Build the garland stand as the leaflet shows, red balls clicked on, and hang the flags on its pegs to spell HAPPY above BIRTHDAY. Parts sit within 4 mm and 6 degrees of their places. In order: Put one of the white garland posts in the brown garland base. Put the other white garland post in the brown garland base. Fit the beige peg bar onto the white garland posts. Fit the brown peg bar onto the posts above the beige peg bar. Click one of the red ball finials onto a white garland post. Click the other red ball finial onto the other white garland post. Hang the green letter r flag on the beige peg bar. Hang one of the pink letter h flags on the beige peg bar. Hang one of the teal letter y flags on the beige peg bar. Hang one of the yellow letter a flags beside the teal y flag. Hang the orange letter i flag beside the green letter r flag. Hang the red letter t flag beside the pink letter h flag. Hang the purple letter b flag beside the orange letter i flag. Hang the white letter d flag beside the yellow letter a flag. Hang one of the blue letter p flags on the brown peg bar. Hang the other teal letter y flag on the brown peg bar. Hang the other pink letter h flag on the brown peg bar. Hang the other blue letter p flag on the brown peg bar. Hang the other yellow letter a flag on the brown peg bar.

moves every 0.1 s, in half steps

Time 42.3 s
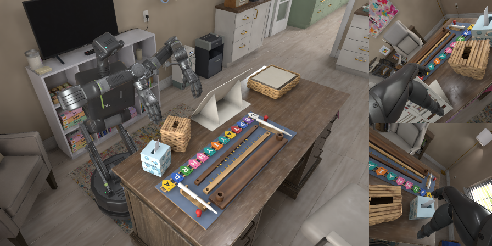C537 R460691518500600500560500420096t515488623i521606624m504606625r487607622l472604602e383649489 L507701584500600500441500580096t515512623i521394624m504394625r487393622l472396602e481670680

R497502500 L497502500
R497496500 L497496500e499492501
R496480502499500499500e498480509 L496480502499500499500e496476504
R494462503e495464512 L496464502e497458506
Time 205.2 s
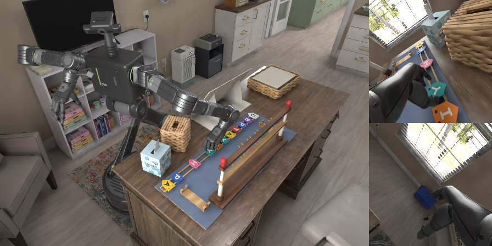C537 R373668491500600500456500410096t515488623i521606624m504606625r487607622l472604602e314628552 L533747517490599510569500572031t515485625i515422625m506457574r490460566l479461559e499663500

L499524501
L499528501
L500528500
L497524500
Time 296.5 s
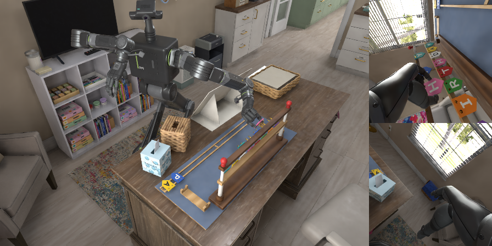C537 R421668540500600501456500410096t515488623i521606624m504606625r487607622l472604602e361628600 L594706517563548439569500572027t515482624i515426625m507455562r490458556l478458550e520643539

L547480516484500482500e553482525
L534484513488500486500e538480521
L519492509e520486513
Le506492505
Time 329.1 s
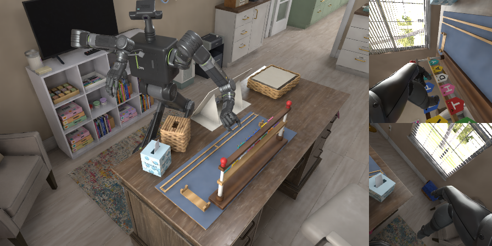C537 R420668540500600501456500410096t515488623i521606624m504606625r487607622l472604602e361628600 L562705507556561444570501571031t515484624i515421625m506457574r490460566l479461560e506616550

hold
hold
hold
hold
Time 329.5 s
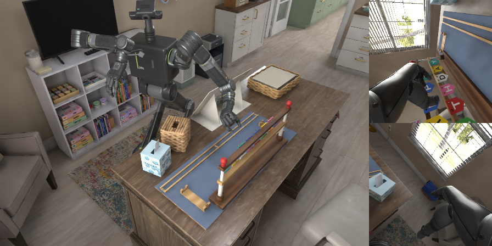C537 R420668540500600501456500410096t515488623i521606624m504606625r487607622l472604602e361628600 L562705507556561444570501571031t515484624i515421625m506457574r490460566l479461560e506616550

hold
hold
hold
hold
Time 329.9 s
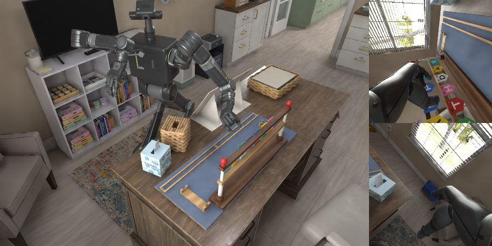C537 R420668540500600501456500410096t515488623i521606624m504606625r487607622l472604602e361628600 L562705507556561444570501571031t515484624i515421625m506457574r490460566l479461560e506616550

done
